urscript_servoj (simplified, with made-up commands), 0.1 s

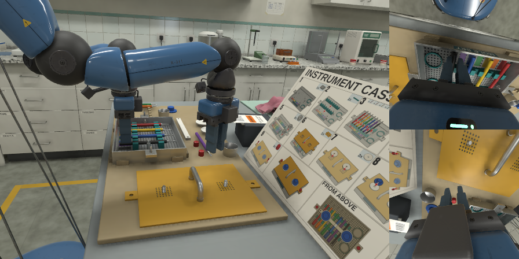R joints -6 28 71 0 -99 68, 598 -164 70, 0 0 -100, -89 -46 0, 18. L joints -41 6 98 0 -105 41, 377 -43 51, 0 0 -100, 0 100 0, 14. Torso joints 782. Base. Camera 395 -731 355, 23 90 -38, 97 -23 6
right: servoj([-0.0981, 0.4817, 1.2406, 0.0043, -1.7229, 1.1898])
right: rq_move(207)
left: servoj([-0.7166, 0.1112, 1.7145, 0.0006, -1.8269, 0.7215])
left: rq_move(218)
set_torso([0.782])
set_base([0.000, 0.000, 0.0000])

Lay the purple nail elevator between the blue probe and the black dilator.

right: servoj([-0.1713, 0.5045, 1.2055, 0.0038, -1.7102, 1.3501])
left: servoj([-0.6573, 0.0775, 1.7835, 0.0017, -1.8622, 0.6629])
left: rq_move(210)
set_base([0.000, 0.000, -0.0001])
